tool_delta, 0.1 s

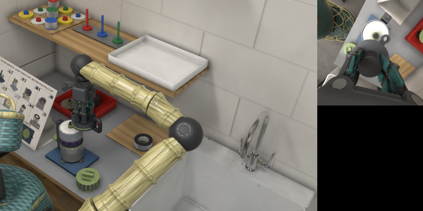R -212 990 1277, 1 100 0, 31 0 95, 50. Base. Camera 1261, 6 58 81, 100 -10 0

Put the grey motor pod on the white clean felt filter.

R546500497500500493490 B500500500
